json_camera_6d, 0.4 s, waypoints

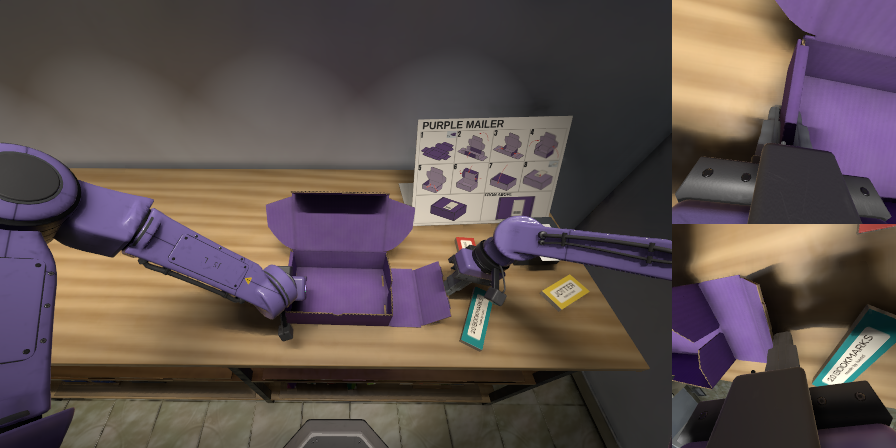R 265 150 672, -33 60 73, 94 23 23, 0. L -111 152 709, 2 16 99, 100 2 -2, 13. Base. Head 0 50. Camera 664, 0 -64 -76
{"right": {"position": [0.265, 0.150, 0.672], "rotation": [0.029, -0.763, 0.645, 0.944, 0.234, 0.234], "gripper": 0.000}, "left": {"position": [-0.111, 0.152, 0.709], "rotation": [0.023, -0.987, 0.159, 1.000, 0.020, -0.021], "gripper": 0.013}, "base": [0.000, 0.000, 0.000], "head": [0.001, 0.872]}

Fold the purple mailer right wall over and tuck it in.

{"right": {"position": [0.208, 0.111, 0.630], "rotation": [0.030, -0.766, 0.642, 0.886, 0.317, 0.338], "gripper": 0.000}, "left": {"position": [-0.113, 0.156, 0.714], "rotation": [0.016, -0.992, 0.124, 1.000, 0.014, -0.014], "gripper": 0.004}, "base": [0.000, 0.000, 0.000], "head": [0.002, 0.872]}
